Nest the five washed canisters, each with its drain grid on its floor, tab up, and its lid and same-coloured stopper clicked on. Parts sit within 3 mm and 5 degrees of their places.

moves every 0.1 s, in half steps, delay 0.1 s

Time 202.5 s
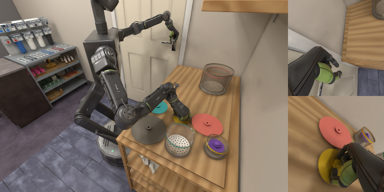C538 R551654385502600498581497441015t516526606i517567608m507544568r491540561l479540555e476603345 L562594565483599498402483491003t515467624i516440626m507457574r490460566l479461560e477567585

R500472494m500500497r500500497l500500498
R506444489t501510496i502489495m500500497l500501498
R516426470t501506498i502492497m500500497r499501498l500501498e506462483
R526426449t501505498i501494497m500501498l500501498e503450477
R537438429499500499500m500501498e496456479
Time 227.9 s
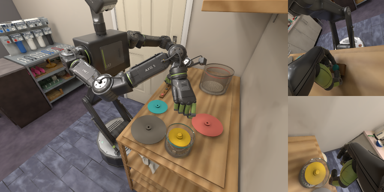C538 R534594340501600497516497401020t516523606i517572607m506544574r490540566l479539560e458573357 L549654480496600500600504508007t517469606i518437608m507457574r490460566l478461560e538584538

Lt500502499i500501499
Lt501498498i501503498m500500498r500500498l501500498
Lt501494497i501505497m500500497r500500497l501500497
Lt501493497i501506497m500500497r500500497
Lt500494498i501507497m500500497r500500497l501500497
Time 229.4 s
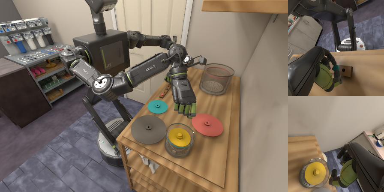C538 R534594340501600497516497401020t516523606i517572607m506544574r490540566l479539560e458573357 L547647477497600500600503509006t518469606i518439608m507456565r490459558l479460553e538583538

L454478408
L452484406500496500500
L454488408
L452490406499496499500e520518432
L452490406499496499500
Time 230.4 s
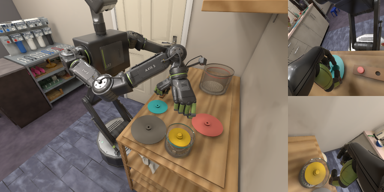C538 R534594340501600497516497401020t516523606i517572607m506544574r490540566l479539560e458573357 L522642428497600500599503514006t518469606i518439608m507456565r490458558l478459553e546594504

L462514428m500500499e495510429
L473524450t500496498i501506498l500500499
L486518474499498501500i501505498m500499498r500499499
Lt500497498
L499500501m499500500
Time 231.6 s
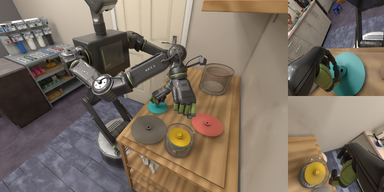C538 R534594340501600497516497401020t516523606i517572607m506544574r490540566l479539560e458573357 L515646414497600499599504516006t518469606i518439608m507456564r490458558l478459552e544598488

L501506504
L501506504
L500506503
L499506499
L497506497
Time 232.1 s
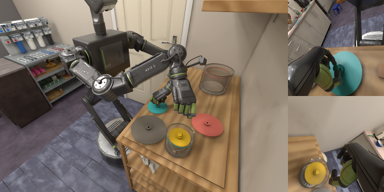C538 R534594340501600497516497401020t516523606i517572607m506544574r490540566l479539560e458573357 L516649414496600499599504516006t518469606i518439608m507456564r490458558l478459552e544599489

L494504497
L496504499
L497504500
L497504500
L497506500
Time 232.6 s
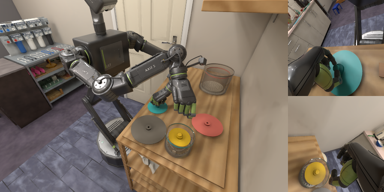C538 R534594340501600497516497401020t516523606i517572607m506544574r490540566l479539560e458573357 L516650414497600499599504516006t518468606i518439608m507456564r490458558l478459552e543600489

L497508500
L497508500
L497506500
L499498501l501500501
Lr500499499l501500500
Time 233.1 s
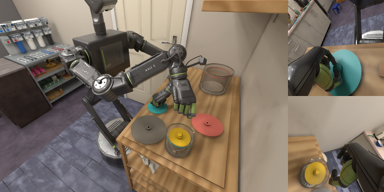C538 R534594340501600497516497401020t516523606i517572607m506544574r490540566l479539560e458573357 L516652414497600499599504516006t518468606i518438608m507456564r490458558l478459552e543600488

Lm500499499
L497498500
hold
hold
L497496500t499498499i500504498
L497492500t500499500i500501500
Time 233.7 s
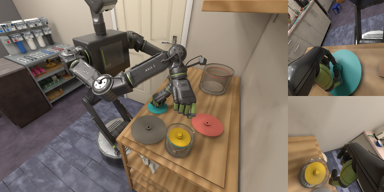C538 R534594340501600497516497401020t516523606i517572607m506544574r490540566l479539560e458573357 L516652414497600499599503516007t518468606i518438608m507455563r490457557l479459552e543600488

L499484501t500501500i500499500
L499480501t500503500i500497500
hold
L497494500
Lm500501505r500500503l500501502
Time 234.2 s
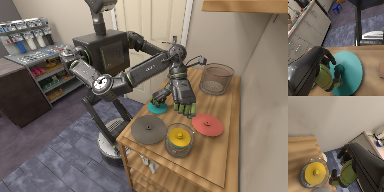C538 R534594340501600497516497401020t516523606i517572607m506544574r490540566l479539560e458573357 L516649414497600499599504516010t518471606i518436608m507455563r490457557l479459552e543599489

Lm500500506r500502506l500502505
Lt500495500i500505500m500501510r500503509l500502508
Lr500502506
Li501505500
Lt500498500i501505500
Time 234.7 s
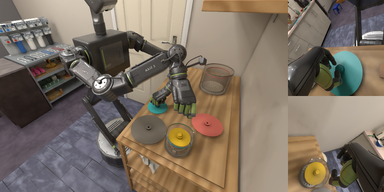C538 R534594340501600497516497401020t516523606i517572607m506544574r490540566l479539560e458573357 L516649414497600499599504516005t518468606i518439608m507456573r490460565l478461559e543599489

Lt500498500i501505500
Lt500498500i500505500
Lt500497500i500505500
Lt500497500i500504500
Lt500497500
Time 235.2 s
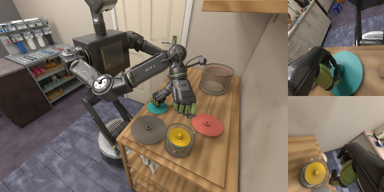C538 R534594340501600497516497401020t516523606i517572607m506544574r490540566l479539560e458573357 L516649414497600499599504516000t518464607i519446608m507456574r490460566l478461560e543599489

Lt500497500
Lt500496500i500501499
Lt500495499
L499500501t500499499i501502499
L499510501t500499498i501504498m500500498r500500498l501500498
L499522501m500500497r500500497l501500497
L497528500m500500497r500500497
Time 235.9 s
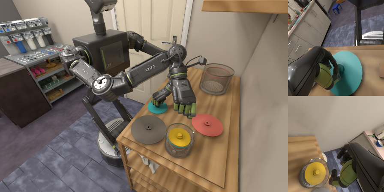C538 R534594340501600497516497401020t516523606i517572607m506544574r490540566l479539560e458573357 L516650414497600499599503516000t518460606i520449608m507456574r490460565l479461560e543600489

L500534500t501495498i501505498m500500497r500499498l500500498
L501534501501500499500t501491497i501507497m500500497r500500497l500500498
Lm500500497l501499498
L501522504m500500497r500500497l501499498
L500514503m500500497r500500497l501499498
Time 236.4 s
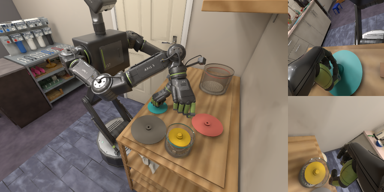C538 R533594340501600497516497401020t516523606i517572607m506544574r490540566l479539560e458573357 L516651414497600499599504516000t517461603i520450604m507456569r490460561l479461555e543601488

L501506501i501508498m500500497l500500498
L501498501m500500497r500499498l500500498
L499498501
Lm500499498r499499499l500499499
Lt501491495r499499499l500499499
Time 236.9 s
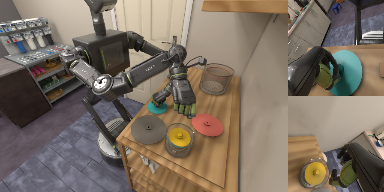C538 R534594340501600497516497401020t516523606i517572607m506544574r490540566l479539560e458573357 L516651414497600499599503516000t517460606i520450607m507456564r491459558l479460552e543600488

hold
L499500501r500499499l500499499
L499498501t501497498i500501498m500500502r500500501l500500501
L499494501t500509500i498488500m500501507r500503503l501502503
Lt499515501i497479501m499500508r500501506l500501504
Lt499516502i497481501m499501508r500501505l500501503
Lt500511502r500500504l500500502
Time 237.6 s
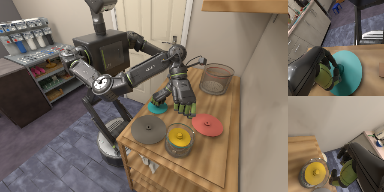C538 R534594340501600497516497401020t516523606i517572607m506544574r490540566l479539560e458573357 L516650414497600499599503516005t517467606i518439607m507456569r490460560l479460554e543600488

Lt500505500l500500502
L497502500m500500501r500500502
L497506500r500500502l500500502
L497512500
L499514501r500500501
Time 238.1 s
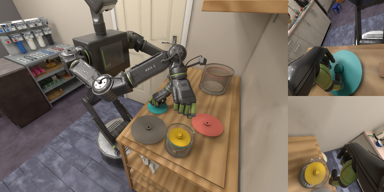C538 R534594340501600497516497401020t516523606i517572607m506544574r490540566l479539560e458573357 L516651414497600499599503516020t517478607i517428607m506457574r490460565l478460557e543600488

L499514501l501500501
L499512501
L497508500
Ll500501501
hold
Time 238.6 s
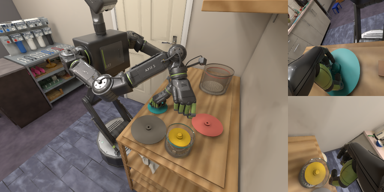C538 R534594340501600497516497401020t516523606i517572607m506544574r490540566l479539560e458573357 L516655414497600499599503516020t517478606i517428607m506457574r490460566l479460559e542602488

L499498501
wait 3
L499500501
hold
hold
Lt501495500i501505500
hold
Li501505500
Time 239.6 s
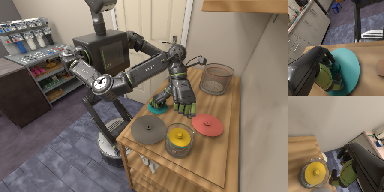C538 R534594340501600497516497401020t516523606i517572607m506544574r490540566l479539560e458573357 L516655414497600499599503516018t517476606i517431608m506457574r490460566l478461560e542602489

Lt500499500i500499500
Lt500496499i501506498m500500499r500499499l501500499
Lt501490496i502512494m500500497r500500497l501500497
Lt501485494i503517492
Lm501500497r500500497l501500497
Li502516493m501500497r500500497l501499497
Lt501487495i502514494m500500497
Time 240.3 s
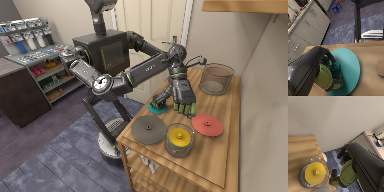C538 R534594340501600497516497401020t516523606i517572607m506544574r490540566l479539560e458573357 L516655414497600499599503516015t517474606i518432608m506456571r490460563l479461557e542602489

Lt501486495i503515493m500500497r500500497l500500498
Lt501485494i503517492m500500497l500500498
Lt500486495i502515493m500500497r500499497l500500498
R492498491500494500500 L499484499500496500500t501484493i503517491m500500497l500499498
R483498477500486500500e473494473 L499456499500492500500
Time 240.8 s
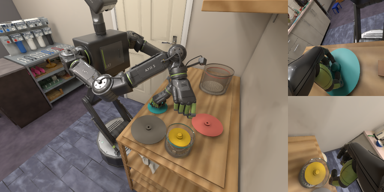C538 R534594340501600497516497401020t516523606i517572607m506544574r490540566l479539560e458573357 L516655414497600499599503516014t518474606i517432608m507456566r490460558l479460553e542602489

R475498466500476500500e455492457 L501428487500480500500t500488495i502514494m500499498r499499499l500499499e514470506
R469496463500468500500 L504410473500468500500t499493497i501509496m500499498r499499499l500499499e517462500
R470496465500464500500 L509408455500458500500t499492497i501510496e514462492
R473498465501464499500 L514420438500450500500t499490496i502512495m500499499r500499499l500499499
R478498466501464499500 L519436422500446500500t500488495i502513494r500498499
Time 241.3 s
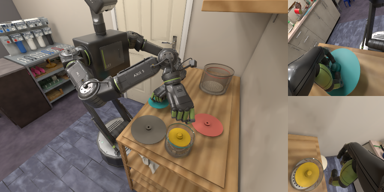C538 R528594332501600497538497408020t516523606i517572607m506544574r490540566l479539560e447573348 L518637408497600499593503538015t518474606i517432608m506455563r490459556l478459551e546595489

R476500467500464500500 L523450412499442501500t501486495i503515493
R475498466499464499500 L524462408499438501500t500484494i503516492
R473498465499464499500 L524470405499436499500t500483493i503517491
R473498465500466500500 L524476403499436499500
R473496465500472500500 L524478403499436499500
